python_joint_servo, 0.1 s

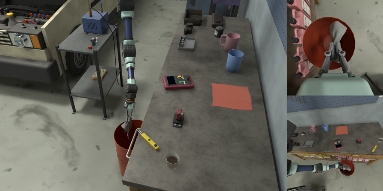R joints 10 25 39 -17 -36 -149, 533 -134 600, 44 -25 -86, -49 -87 0, 4. Torso joints 233. Base. Camera 1804 -320 1911, -74 18 -64, 25 97 -1
arm.servo_j([0.172, 0.431, 0.678, -0.302, -0.622, -2.599])
arm.gripper.move(0.004)
torso.move(0.233)
base.move(0.000, 0.000, 0.000)

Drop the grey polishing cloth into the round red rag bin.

arm.servo_j([0.172, 0.428, 0.688, -0.299, -0.628, -2.602])
arm.gripper.move(0.044)
